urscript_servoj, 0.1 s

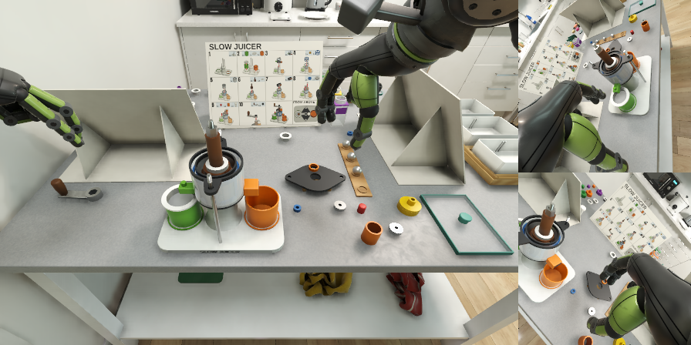R joints 108 44 -69 113 87 -91 50, 437 -121 1136, 1 2 -100, 94 34 1, 60, tips 14 9 124, 24 84 126, 7 84 125, -10 40 66, -21 40 59. L joints 91 73 -49 103 114 -95 -16, 391 319 1127, 1 0 -100, -57 82 0, 96, tips 15 10 124, 24 -104 125, 6 -104 125, -10 -40 66, -22 -39 59. Torso joints 360. Base. Head 0 41. Camera 106 1 1337, 75 0 -66, 0 -100 0
servoj([1.8843, 0.7718, -1.1967, 1.9711, 1.5142, -1.5928, 0.8786]) # right
rq_move(96) # right
set_thumb([0.014, 0.009, 0.124]) # right
set_index([0.024, 0.084, 0.126]) # right
set_middle([0.007, 0.084, 0.125]) # right
set_ring([-0.010, 0.040, 0.066]) # right
set_little([-0.021, 0.040, 0.059]) # right
servoj([1.5829, 1.2807, -0.8626, 1.7982, 1.9853, -1.6500, -0.2875]) # left
rq_move(0) # left
set_thumb([0.015, 0.010, 0.124]) # left
set_index([0.024, -0.104, 0.125]) # left
set_middle([0.006, -0.104, 0.125]) # left
set_ring([-0.010, -0.040, 0.066]) # left
set_little([-0.022, -0.039, 0.059]) # left
set_torso([0.360])
set_base([0.000, 0.000, 0.0000])
set_head([-0.0002, 0.7216])

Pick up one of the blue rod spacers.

servoj([1.8791, 0.9108, -1.1494, 2.0219, 1.5785, -1.6267, 0.7905]) # right
rq_move(95) # right
set_thumb([0.015, 0.009, 0.124]) # right
set_index([0.024, 0.085, 0.126]) # right
set_ring([-0.010, 0.040, 0.065]) # right
set_little([-0.021, 0.040, 0.058]) # right
servoj([1.5829, 1.2801, -0.8631, 1.7973, 1.9846, -1.6507, -0.2879]) # left
set_ring([-0.010, -0.040, 0.067]) # left
set_little([-0.021, -0.039, 0.059]) # left
set_head([-0.0015, 0.7227])
